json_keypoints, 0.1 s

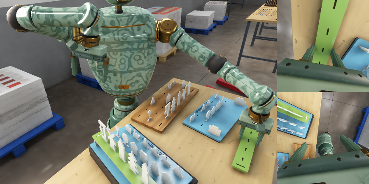R 439 -105 312, 2 -16 -99, -28 -95 15, 110. L 527 533 27, 0 0 -100, -62 -79 0, 53. Base. Camera 1098 66 627, -86 1 -52, 3 100 -3
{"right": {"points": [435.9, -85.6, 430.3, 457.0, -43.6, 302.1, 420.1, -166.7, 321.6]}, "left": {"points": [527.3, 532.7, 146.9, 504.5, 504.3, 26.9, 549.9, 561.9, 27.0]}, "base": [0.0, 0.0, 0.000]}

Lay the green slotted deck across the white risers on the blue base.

{"right": {"points": [435.4, -85.8, 430.4, 456.5, -43.7, 302.3, 419.6, -166.9, 321.8]}, "left": {"points": [515.5, 531.2, 178.5, 495.4, 506.8, 58.5, 535.4, 556.0, 58.5]}}
